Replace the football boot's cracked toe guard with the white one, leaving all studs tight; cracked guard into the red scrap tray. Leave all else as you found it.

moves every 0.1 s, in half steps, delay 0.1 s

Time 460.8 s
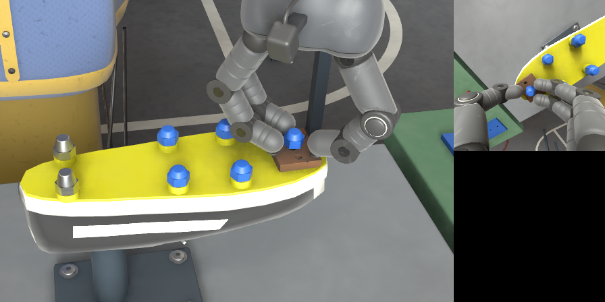C538 R520597381500600500410500543020t500477658i515519660m485520660e416463396

hold
hold
R502498501500502500500
Rt500505500i500496500m500495500
R500498503500502500500t500506500i500495500
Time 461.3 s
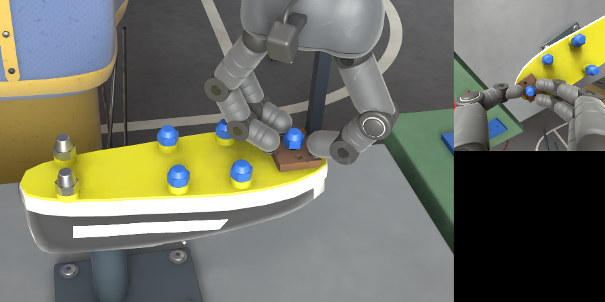C538 R520597381500600500410500544021t500478659i515520660m485521660e416463396

Ri500495500m500495500
Rt500504500i500495500m500495500
Rt500503500i500495500m500495500
Rt500498499i500495500m500495499
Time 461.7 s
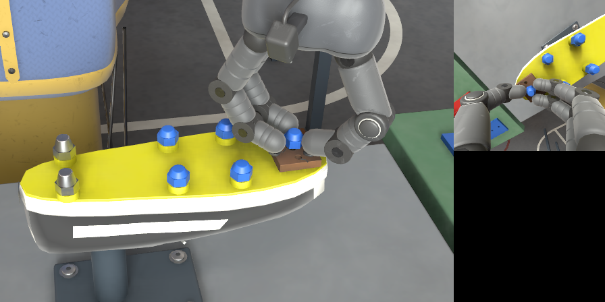C538 R521597381500600500411500545009t500483659i515515660m485515660e416464396

R499498502i500495500m500494499
Ri500501500
Rt500501500i500500499m500499500
Rt500503499i500499499m500499499
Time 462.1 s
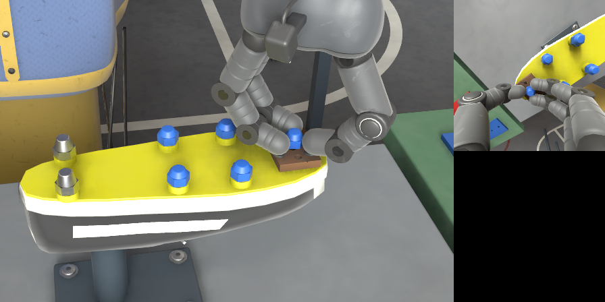C538 R520597381500600500410500545007t500482658i515511660m485511660e416463396

Rt500505498i500496498m500497498
R502498501500498500500t500504499m500497498
Ri500497499
R500496503500498500500t500501500i500499500m500498500
Rt500499500i500501500m500500501
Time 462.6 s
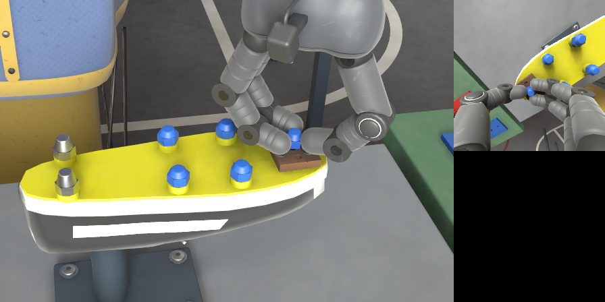C538 R521597381500600500410500544004t500485658i515511660m485511660e416463396

R500498500t500498500i500502500m500502500
Rt500496499i500503499m500503499
Rt500495499i500504499m500504499
Rt500494500i500508500m500509500
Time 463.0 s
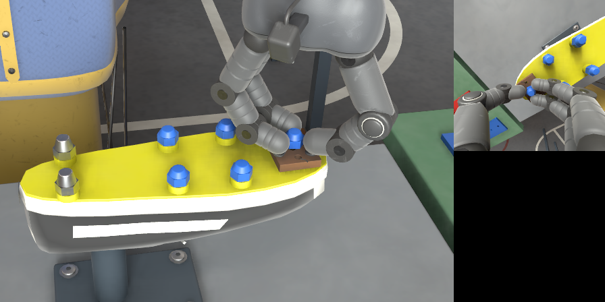C538 R521597380500600500410500543009t500482658i515513659m485513660e416463396

Rt500497501m500509500
Rt500499501
R499498504m500501500
hold
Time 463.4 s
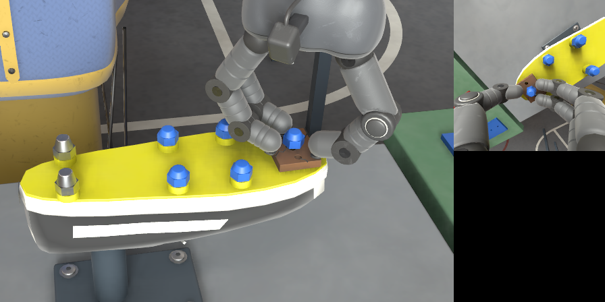C538 R521597380500600500410500543021t500478658i515520660m485522660e417463396

hold
hold
R500498503500502500500t500505500i500496500m500496500
Ri500495500m500495500
R500498503500502500500t500505500m500495500
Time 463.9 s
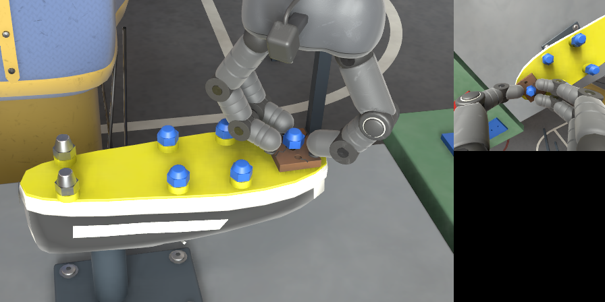C538 R521597381500600500410500544015t500481659i515518660m485518660e416464396

Rt500503500i500495500m500495500
Rt500503500i500495500m500495500
Rt500503500i500495500m500495500
Rt500499500i500499500m500495500
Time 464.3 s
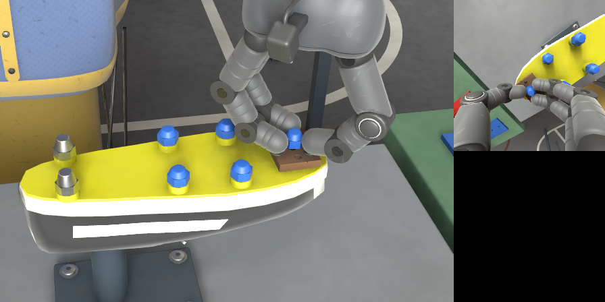C538 R521597381500600500411500545006t500484659i515513660m485513661e417464396

Ri500501500m500494500
R499498502t500501499i500499499m500499499
R499498502500498500500t500504498i500497499m500499498
Rm500499498
R500498503500498500500t500503499
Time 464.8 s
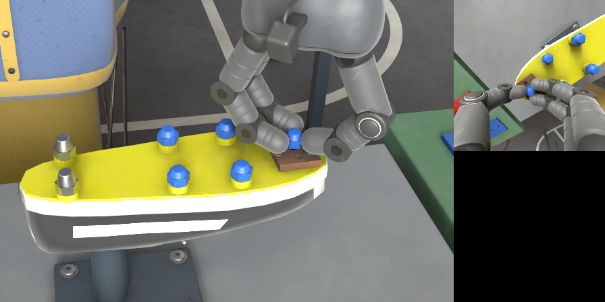C538 R521597381500600500410500544005t500484658i515512660m485511660e416464396

Rt500501500i500500499m500499500
Rt500498500i500502500m500501500
Rt500497500i500503500m500502500
Rt500495500i500504500m500504500
R499498502t500495500i500505500m500505500
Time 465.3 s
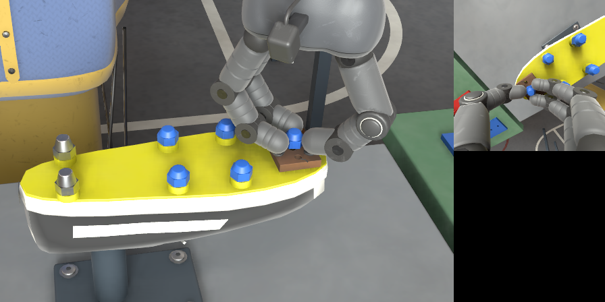C538 R521597381500600500410500543007t500483658i515513660m485512660e416464396

Ri500506500m500509500
Rm500507500
Rm500504500
hold
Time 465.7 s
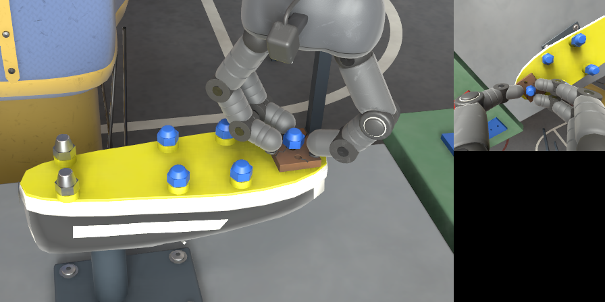C538 R521597381500600500410500543019t500478658i515519660m485520660e416464396

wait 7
R500498500499502502500t500505500i500496500m500495500
Rt500506500i500495500
R500498503500502500500m500495500
Rt500504500i500495500m500495500
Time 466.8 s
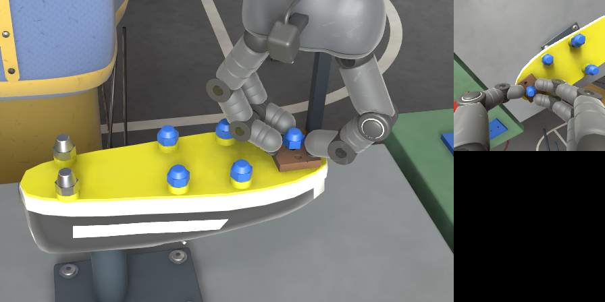C538 R521597380500600500410500544014t500481659i515518660m485517660e417464397

Rt500503500i500495500m500495500
Rt500498500i500495500m500495500
Ri500495500m500494500
Ri500500499m500494499
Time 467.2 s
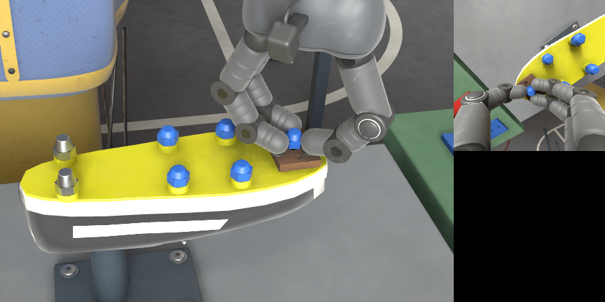C538 R521597381500600500411500545006t500484659i515512660m485513661e417464396

Rt500503499i500499499m500499498
R502498501500498500500t500505498i500498498m500498497
Rt500506497i500497498m500497497
R502496501500498500500t500503499i500498499m500498499
